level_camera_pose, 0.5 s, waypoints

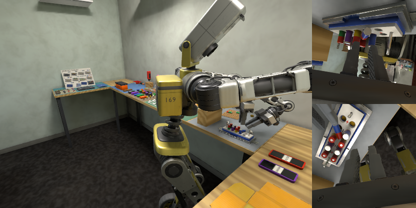R 449 378 745, 1 100 0, -16 0 -99, 16. L 517 429 791, -81 58 9, -11 0 -99, 16. Base. Camera 498, -1 33 94, 100 4 0
R612594436501600500484500401016 L629607448419558509489500401016 B500500500

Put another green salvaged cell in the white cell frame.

L634603473430569521469497405024
